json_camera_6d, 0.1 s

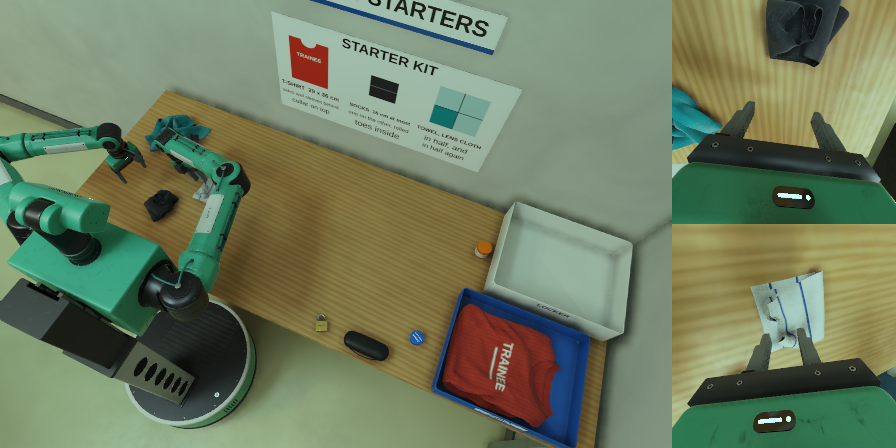R -542 -180 1694, 31 58 76, 87 16 -47, 38. L -778 -198 1638, -2 49 87, -60 69 -40, 84. Base. Camera 2303, 3 -48 -88
{"right": {"position": [-0.542, -0.180, 1.694], "rotation": [0.393, -0.801, 0.452, 0.866, 0.158, -0.475], "gripper": 0.038}, "left": {"position": [-0.778, -0.198, 1.638], "rotation": [0.802, 0.531, -0.275, -0.597, 0.694, -0.402], "gripper": 0.084}, "base": [0.000, 0.000, 0.000]}

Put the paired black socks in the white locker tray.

{"right": {"position": [-0.532, -0.186, 1.676], "rotation": [0.393, -0.800, 0.454, 0.899, 0.230, -0.373], "gripper": 0.038}, "left": {"position": [-0.779, -0.198, 1.638], "rotation": [0.802, 0.531, -0.274, -0.597, 0.694, -0.401], "gripper": 0.084}, "base": [0.000, 0.000, 0.000]}
